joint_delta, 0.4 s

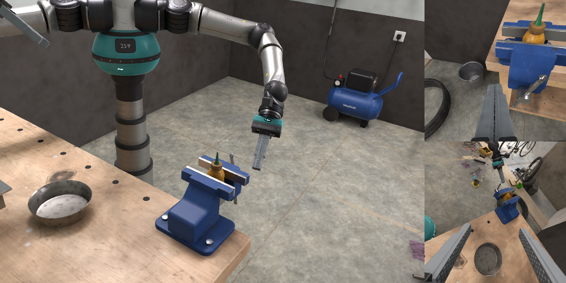R joints 76 62 -37 97 -60 90 -60, 405 -179 399, 20 74 -64, 92 7 38, 80. L joints 66 73 -87 83 -59 23 -44, 534 344 103, 69 -37 -62, -47 -88 1, 0. Torso joints 320. Camera 1312 52 647, -84 18 -50, 18 98 6

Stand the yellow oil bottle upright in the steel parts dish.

R500500500499500501499500 L670470451576245642841550
